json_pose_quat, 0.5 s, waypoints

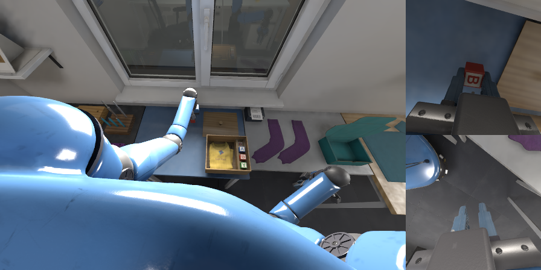R 362 -423 93, 0 0 -100, 87 -50 0, 22. L 598 273 67, 0 0 -100, 33 -95 0, 33. Base. Camera 92 21 846, 45 16 -88, 33 -94 0
{"right": {"position": [0.362, -0.423, 0.093], "rotation": [0.000, -0.865, -0.502, 0.001], "gripper": 0.022}, "left": {"position": [0.598, 0.273, 0.067], "rotation": [0.002, -0.986, -0.165, -0.001], "gripper": 0.033}, "base": [0.000, 0.000, 0.000]}

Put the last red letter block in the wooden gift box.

{"left": {"position": [0.595, 0.257, 0.118], "rotation": [0.002, -0.957, -0.291, -0.003], "gripper": 0.025}}
